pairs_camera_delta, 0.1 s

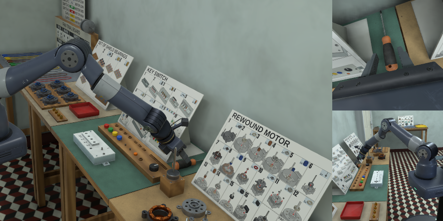R 61 173 1407, 46 62 63, 56 35 -75, 50. Base. Camera 747, 8 -92 -38

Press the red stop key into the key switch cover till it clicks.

position x=-25 y=-15 z=-11 rotation rx=-5.7 ry=-7.8 rz=+5.0 | base forward=+0 left=+0 turn_left=+0.0
